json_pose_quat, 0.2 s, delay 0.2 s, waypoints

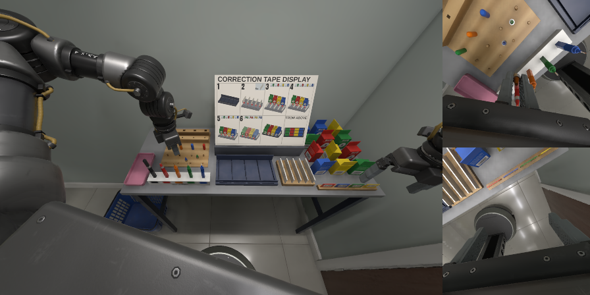R 445 -385 210, 0 0 -100, 0 -100 0, 110. L 431 294 151, 1 0 -100, -71 -70 -1, 13. Camera 125 21 597, 63 18 -76, 27 -96 0
{"right": {"position": [0.445, -0.385, 0.210], "rotation": [0.000, -1.000, 0.000, 0.000], "gripper": 0.110}, "left": {"position": [0.431, 0.294, 0.151], "rotation": [0.001, -0.923, 0.385, -0.005], "gripper": 0.013}}

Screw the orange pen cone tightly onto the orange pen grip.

{"right": {"rotation": [0.000, -1.000, 0.001, 0.000]}, "left": {"position": [0.383, 0.281, 0.160], "rotation": [0.001, -0.986, 0.166, -0.002], "gripper": 0.000}}
